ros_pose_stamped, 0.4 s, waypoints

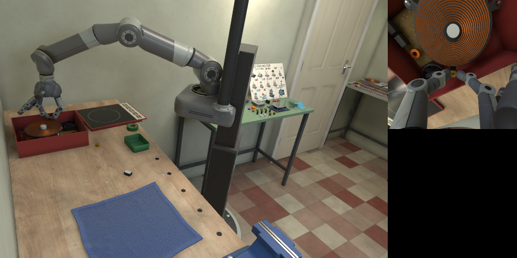R 726 279 966, 0 0 -100, 96 27 0, 11, tips 0 -15 175, 30 126 155, 0 19 177, -30 123 159. Base. Camera -201 1317 1615, 19 -87 -46, -96 -27 12
pose: {position: {x: 0.7258, y: 0.2787, z: 0.9656}, orientation: {x: -0.604, y: -0.797, z: -0.001, w: 0.003}}
gripper: {position: 0.0111}
thumb: {thumb_x: 0.0000, thumb_y: -0.0152, thumb_z: 0.1752}
index: {index_x: 0.0303, index_y: 0.1264, index_z: 0.1552}
middle: {middle_x: 0.0000, middle_y: 0.0193, middle_z: 0.1770}
ring: {ring_x: -0.0303, ring_y: 0.1229, ring_z: 0.1586}
base: {forward: 0.0000, left: 0.0000, turn_left: 0.000}

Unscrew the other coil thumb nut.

pose: {position: {x: 0.7279, y: 0.2781, z: 0.9614}, orientation: {x: -0.207, y: -0.978, z: 0.001, w: 0.000}}
gripper: {position: 0.0005}
thumb: {thumb_x: 0.0000, thumb_y: -0.0072, thumb_z: 0.1721}
index: {index_x: 0.0303, index_y: 0.1264, index_z: 0.1551}
middle: {middle_x: 0.0000, middle_y: 0.0102, middle_z: 0.1742}
ring: {ring_x: -0.0303, ring_y: 0.1264, ring_z: 0.1551}
base: {forward: 0.0001, left: 0.0000, turn_left: 0.000}
